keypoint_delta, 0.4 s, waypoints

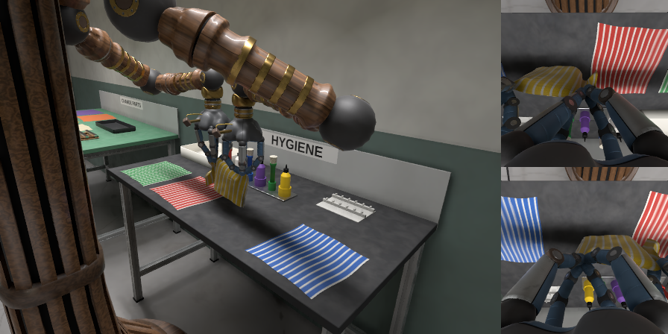R -18 349 958, 0 100 0, 2 0 100, 0, tips 0 -10 175, 12 -1 171, -1 3 171, -14 0 173. L -126 341 1076, 1 100 0, -100 1 2, 13, tips 0 11 182, 4 -2 181, 0 -21 181, -16 -1 181. Base. Camera 529, 1 33 94, 100 -2 0

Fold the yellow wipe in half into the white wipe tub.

R475498547500499501500499501t500520485i476501482m501474479r528500480 L475497547512500501487501501t500486492i486502492m500518491r515500492 B500500500
